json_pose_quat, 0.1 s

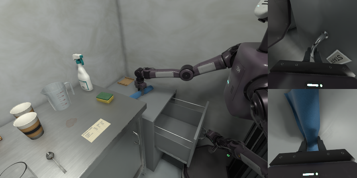R 696 -243 726, 0 0 -100, -88 48 0, 31. L 146 -122 526, 45 -69 -57, 69 -15 71, 12. Base. Camera 329 652 1401, 37 -76 -54, -92 -38 -9
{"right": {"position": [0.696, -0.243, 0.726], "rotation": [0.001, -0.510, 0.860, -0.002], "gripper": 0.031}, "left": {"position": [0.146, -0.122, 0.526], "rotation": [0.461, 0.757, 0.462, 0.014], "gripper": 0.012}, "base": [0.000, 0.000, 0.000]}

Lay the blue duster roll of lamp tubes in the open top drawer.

{"right": {"position": [0.695, -0.243, 0.732], "rotation": [0.007, -0.510, 0.860, -0.006], "gripper": 0.027}, "left": {"position": [0.146, -0.121, 0.524], "rotation": [0.459, 0.759, 0.462, 0.012], "gripper": 0.000}}
